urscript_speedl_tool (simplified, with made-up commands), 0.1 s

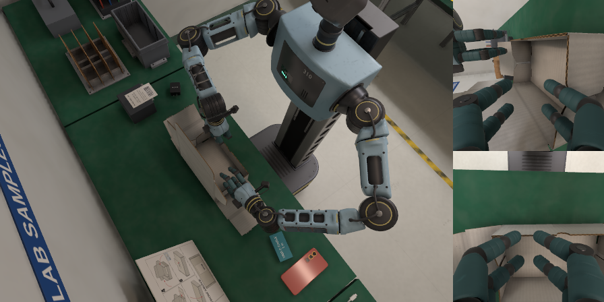R -5 986 502, 8 99 6, 59 0 -81, 14, tips 18 -17 130, 19 14 130, -19 14 129, -19 -14 129. L 31 999 336, -55 38 74, 22 92 -31, 39, tips 19 27 131, 19 -28 131, -19 -28 131, -19 26 131. Base. Camera 1102, 2 91 40, 100 -2 0

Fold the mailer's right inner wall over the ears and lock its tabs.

right: speedl(in_tool([-0.070, -0.184, -0.083, -0.38, -0.13, -0.03]), a=5)
right: rq_move(202)
right: set_thumb([0.000, 0.000, 0.000])
right: set_index([0.000, 0.000, 0.000])
right: set_middle([0.000, 0.000, 0.000])
right: set_ring([0.000, 0.000, 0.000])
left: speedl(in_tool([0.000, 0.000, 0.000, 0.00, 0.00, 0.00]), a=5)
left: rq_move(148)
left: set_thumb([-0.001, 0.012, 0.001])
left: set_index([0.000, 0.000, 0.000])
left: set_middle([0.000, 0.000, 0.000])
left: set_ring([0.000, 0.000, 0.000])
set_base([0.000, 0.000, 0.00])
